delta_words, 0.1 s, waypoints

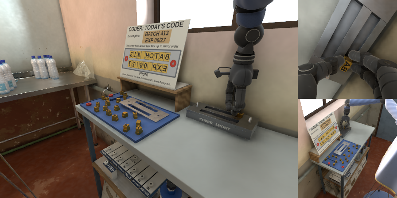R 325 248 523, 7 99 10, 29 -11 95, 10, tips 0 -17 176, 15 12 175, -15 18 178. Base. Camera 320, -1 36 93, 100 2 0

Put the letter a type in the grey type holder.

R left 59 up 24 near 19 ccw 1 open 3t500498501i500506502m500500500 B500501500
